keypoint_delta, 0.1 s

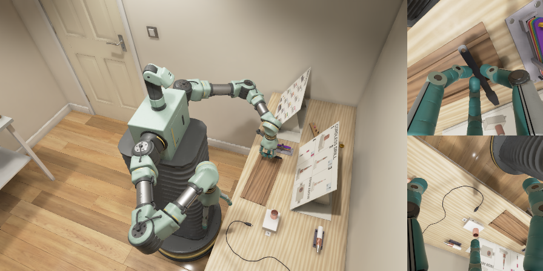R -51 1035 561, 0 100 0, 30 0 95, 142, tips 0 -82 147, 71 41 147, -71 41 147. L 267 1243 989, 0 100 0, 43 0 90, 11, tips 0 17 147, 10 -7 146, -9 -6 146. Base. Camera 2101, -6 73 68, 100 8 0

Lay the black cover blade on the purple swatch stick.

R500500500500500500500500500 L532482541494500489505500510t500496498i499502499m500503499 B500500500
